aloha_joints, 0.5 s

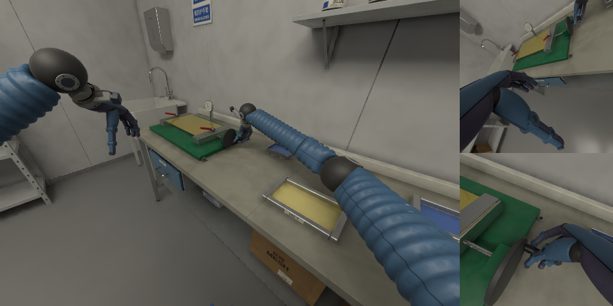R joints 91 14 -67 53 -128 76 -86, 1072 -45 62, 14 51 -85, 67 -68 -29, 0, tips 14 30 144, 26 59 144, 5 30 67, -10 38 126. L joints 87 62 -47 121 70 -98 49, 654 343 253, 0 0 -100, -100 0 0, 116, tips 15 27 139, 23 -111 142, 6 -111 142, -10 -112 137. Torso joints 224. Camera 165 3 488, 87 -1 -49, -1 -100 0
[1.518, 1.077, -0.822, 2.110, 1.225, -1.716, 0.859, 1.00, 0.015, 0.027, 0.139, 0.023, -0.111, 0.142, 0.006, -0.111, 0.142, -0.010, -0.112, 0.137, 1.580, 0.245, -1.166, 0.927, -2.233, 1.320, -1.506, 0.00, 0.014, 0.030, 0.144, 0.026, 0.059, 0.144, 0.005, 0.030, 0.067, -0.010, 0.038, 0.126, 0.224]

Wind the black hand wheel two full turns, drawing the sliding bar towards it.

[1.516, 1.082, -0.820, 2.112, 1.227, -1.714, 0.859, 1.00, 0.015, 0.027, 0.139, 0.023, -0.111, 0.142, 0.006, -0.111, 0.142, -0.010, -0.112, 0.137, 1.609, 0.250, -1.146, 1.014, -2.238, 1.411, -1.453, 0.00, 0.015, 0.033, 0.144, 0.024, 0.054, 0.142, 0.006, 0.030, 0.068, -0.009, 0.031, 0.122, 0.224]
